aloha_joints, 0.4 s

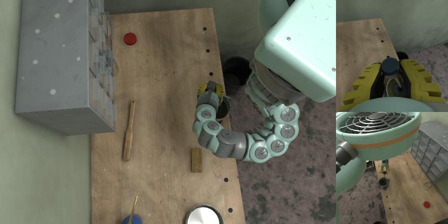R joints 12 -5 -34 35 -121 -34 -105, 223 -125 1128, -78 -30 -55, -50 84 24, 23. Torso joints 871. Camera 565 -49 1980, -20 -16 -97, -64 77 1
[0.211, -0.091, -0.600, 0.610, -2.119, -0.594, -1.833, 0.26, 0.871]

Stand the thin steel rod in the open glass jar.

[0.487, -0.091, -0.524, 0.630, -1.969, -0.470, -2.047, 0.06, 0.872]
